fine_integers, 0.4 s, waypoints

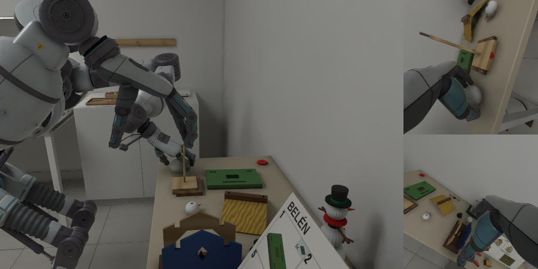R 523 -641 317, 0 0 -100, 100 0 0, 119, tips 21 -14 152, 30 130 154, 6 130 154. L 590 -158 36, 27 48 -84, -87 49 0, 70, tips 21 -12 154, 33 -102 155, 9 -103 154. Base. Camera 549 -1213 522, 12 94 -33, 99 -13 -1
52286,-64079,31745,22215,22205,11,11900,2125,-1366,15188,2995,12964,15358,574,13029,15450,59006,-15791,3625,-13176,22563,4005,7047,2120,-1164,15368,3344,-10213,15457,893,-10289,15446,0,0,0

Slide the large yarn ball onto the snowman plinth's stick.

52264,-64078,31781,22214,22202,14,11900,2124,-1353,15192,2996,12954,15362,572,13023,15453,59056,-15654,3037,-13174,22573,3987,6723,2132,-1422,15270,3344,-10113,15457,893,-10189,15446,13,-3,-3
